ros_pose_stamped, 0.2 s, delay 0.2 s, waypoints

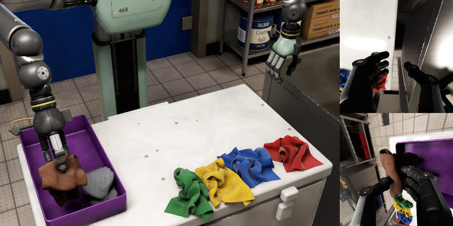R 703 -443 1029, 53 1 -85, -85 -2 -53, 11, tips 0 -12 143, 23 12 145, 0 16 147, -23 12 145. L 555 368 1003, 0 1 -100, 0 100 1, 34, tips 0 26 145, 23 -25 147, 0 -25 147, -23 -25 147. Base. Camera 1524 -527 1780, -72 34 -60, 43 90 0
right_pose: {position: {x: 0.7032, y: -0.4427, z: 1.0292}, orientation: {x: -0.686, y: 0.672, z: -0.195, w: 0.198}}
right_gripper: {position: 0.0106}
right_thumb: {thumb_x: 0.0000, thumb_y: -0.0123, thumb_z: 0.1433}
right_index: {index_x: 0.0230, index_y: 0.0118, index_z: 0.1454}
right_middle: {middle_x: 0.0000, middle_y: 0.0160, middle_z: 0.1469}
right_ring: {ring_x: -0.0230, ring_y: 0.0119, ring_z: 0.1453}
left_pose: {position: {x: 0.5551, y: 0.3675, z: 1.0027}, orientation: {x: -0.002, y: -1.000, z: -0.006, w: 0.001}}
left_gripper: {position: 0.0338}
left_thumb: {thumb_x: 0.0000, thumb_y: 0.0264, thumb_z: 0.1450}
left_index: {index_x: 0.0230, index_y: -0.0248, index_z: 0.1467}
left_middle: {middle_x: 0.0000, middle_y: -0.0251, middle_z: 0.1470}
left_ring: {ring_x: -0.0230, ring_y: -0.0247, ring_z: 0.1467}
base: {forward: 0.0000, left: 0.0000, turn_left: 0.000}

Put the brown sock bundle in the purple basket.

right_pose: {position: {x: 0.7169, y: -0.4510, z: 0.9903}, orientation: {x: -0.685, y: 0.673, z: -0.196, w: 0.198}}
right_gripper: {position: 0.0006}
right_thumb: {thumb_x: 0.0000, thumb_y: -0.0018, thumb_z: 0.1390}
right_index: {index_x: 0.0230, index_y: 0.0069, index_z: 0.1434}
right_middle: {middle_x: 0.0000, middle_y: 0.0076, middle_z: 0.1442}
right_ring: {ring_x: -0.0230, ring_y: 0.0079, ring_z: 0.1436}
left_pose: {position: {x: 0.5551, y: 0.3680, z: 1.0024}, orientation: {x: 0.004, y: -1.000, z: -0.006, w: 0.001}}
left_gripper: {position: 0.0335}
left_thumb: {thumb_x: 0.0000, thumb_y: 0.0265, thumb_z: 0.1449}
left_middle: {middle_x: 0.0000, middle_y: -0.0252, middle_z: 0.1469}
left_ring: {ring_x: -0.0230, ring_y: -0.0248, ring_z: 0.1466}
base: {forward: -0.0005, left: 0.0001, turn_left: 0.000}
